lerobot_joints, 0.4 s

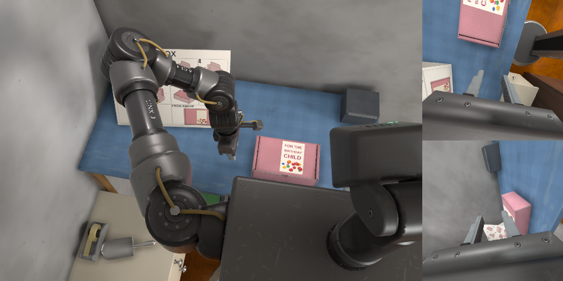R joints -9 33 -81 116 68 -3 -81, 323 -145 146, 96 24 -17, -18 1 -98, 40. L joints 93 33 -125 121 -51 -13 -100, 409 204 178, 0 -14 -99, -100 2 -1, 40. Torso joints 918. Base. Camera -80 164 1194, 45 10 -89, 16 -99 -3
{"right_j1.pos": -8.8, "right_j2.pos": 32.7, "right_j3.pos": -80.8, "right_j4.pos": 115.9, "right_j5.pos": 67.9, "right_j6.pos": -3.5, "right_j7.pos": -81.5, "right_grip.pos": 37, "left_j1.pos": 92.8, "left_j2.pos": 32.8, "left_j3.pos": -125.1, "left_j4.pos": 120.7, "left_j5.pos": -50.9, "left_j6.pos": -13.3, "left_j7.pos": -100.2, "left_grip.pos": 36, "t1.pos": 918.3, "forward.pos": 0.0, "left.pos": 0.0, "turn_left.pos": 0.0}

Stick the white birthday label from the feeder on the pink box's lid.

{"right_j1.pos": -8.8, "right_j2.pos": 32.6, "right_j3.pos": -80.8, "right_j4.pos": 115.5, "right_j5.pos": 67.9, "right_j6.pos": -3.4, "right_j7.pos": -81.2, "right_grip.pos": 37, "left_j1.pos": 93.3, "left_j2.pos": 35.0, "left_j3.pos": -125.7, "left_j4.pos": 121.3, "left_j5.pos": -50.9, "left_j6.pos": -13.0, "left_j7.pos": -101.9, "left_grip.pos": 36, "t1.pos": 920.4, "forward.pos": 0.0, "left.pos": 0.0, "turn_left.pos": 0.0}
